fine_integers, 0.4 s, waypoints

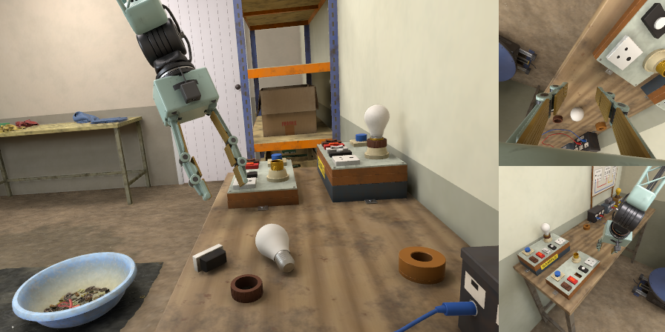R 515 628 87, 35 -34 -87, 86 48 16, 70. Base. Camera 636 -70 294, -8 97 -25, 99 6 -9
51537,62759,8709,13857,22450,-1455,7046,0,0,0

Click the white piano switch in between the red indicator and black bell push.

49270,46303,6400,9209,22963,-3318,7042,10,-5,1
